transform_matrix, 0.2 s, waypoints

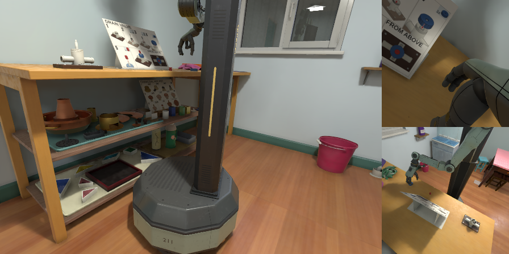R 181 -530 926, 0 0 -100, 93 -38 0, 73, tips 19 10 149, 31 102 150, 8 102 150, -14 48 80. Base. Camera -214 868 836, 22 -92 -31, -97 -25 5
matrix: 0.379 0.925 0.004 0.181 0.925 -0.379 0.002 -0.530 0.003 0.003 -1.000 0.926; gripper: 0.073; thumb: 0.019 0.010 0.149; index: 0.031 0.102 0.150; middle: 0.008 0.102 0.150; ring: -0.014 0.048 0.080
base: 0.000 0.000 0.000

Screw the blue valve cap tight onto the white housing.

matrix: 0.482 0.876 0.003 0.160 0.876 -0.482 -0.007 -0.581 -0.005 0.006 -1.000 0.918; thumb: 0.020 0.011 0.149; index: 0.031 0.103 0.150; ring: -0.014 0.048 0.079
base: 0.001 0.000 0.000
